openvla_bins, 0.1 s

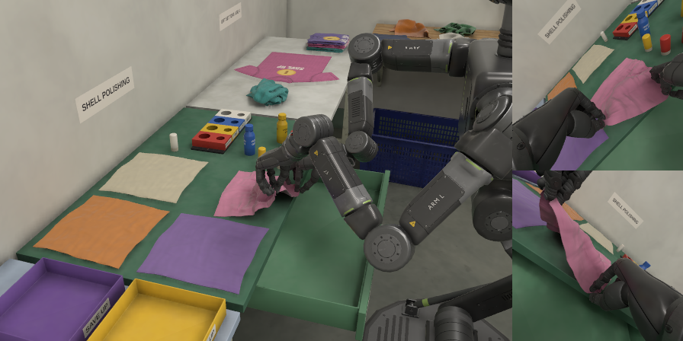R 126 49 1436, -32 77 55, -91 -42 6, 13, tips 15 37 125, 22 50 126, 4 80 125, -12 53 122, -28 55 109. L 47 43 1262, 0 86 51, 85 27 -46, 0, tips 15 -41 125, 22 -52 126, 2 -47 124, -13 -47 122, -28 -49 109. Base. Camera 1553, -1 -87 -50

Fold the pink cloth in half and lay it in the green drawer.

128 128 128 128 128 128 0 129 131 125 128 125 127 128 125 127 128 134 128 128 135 128 128 128 128 128 128 128 0 128 128 128 128 128 128 128 128 128 128 128 128 128 128 128 128 128 128
